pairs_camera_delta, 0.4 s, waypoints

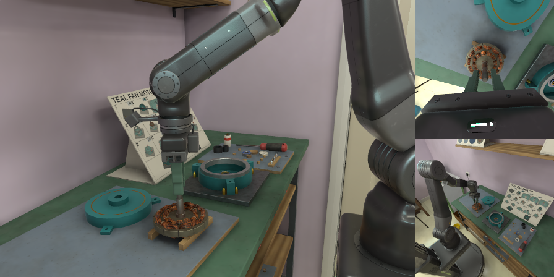R -61 99 669, 3 96 29, 2 -29 96, 28. Base. Camera 403, -3 -96 -28

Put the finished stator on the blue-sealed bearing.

position x=+0 y=+14 z=+4 rotation rx=+0.0 ry=+0.0 rz=+0.1 | base forward=+0 left=+0 turn_left=+0.0
